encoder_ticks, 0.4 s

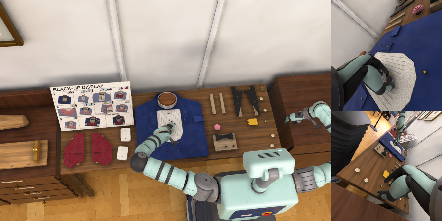R joints 22 80 -13 107 138 -89 -29, 399 -336 1002, 0 0 -100, 20 98 0, 17, tips 13 19 104, 13 60 105, 5 36 62. L joints 74 86 -102 111 62 -17 39, 456 320 882, 2 -2 -100, -87 50 -3, 4, tips 14 -26 91, 15 -48 92, 5 -37 59. Torso joints 280. Base. Camera -232 482 2761, 40 -7 -91, -10 -99 3
2302,2957,1906,3262,3622,1040,1713,17,13,19,104,13,60,105,5,36,62,2889,3029,885,3311,2752,1851,2497,4,14,-26,91,15,-48,92,5,-37,59,280,0,0,2048

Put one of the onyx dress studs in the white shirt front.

2302,2957,1906,3262,3622,1040,1713,17,13,19,104,13,61,105,5,36,62,2882,3026,890,3308,2744,1852,2503,1,14,-28,90,15,-46,91,5,-36,60,280,0,0,2048
